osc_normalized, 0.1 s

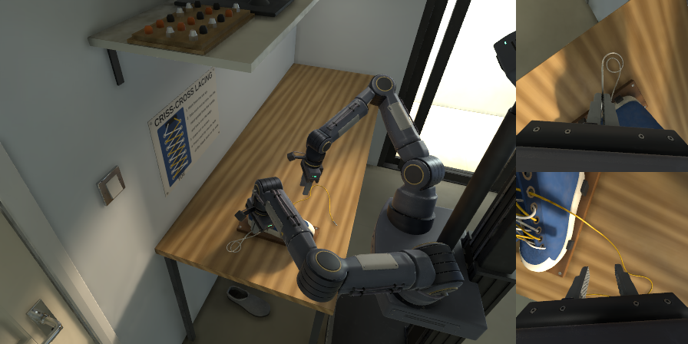R 459 -176 126, 13 7 -99, 39 -92 -1, 42. L 581 97 147, 21 -9 -97, 71 -67 22, 3. Base. Camera 363 818 1047, 21 -73 -65, -96 -28 0

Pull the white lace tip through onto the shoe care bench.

[0.025, 0.009, 0.011, 0.024, -0.068, 0.081, 0.24, -0.034, -0.026, 0.039, -0.015, -0.019, 0.102, 0.94, 0.000, 0.000, 0.000]
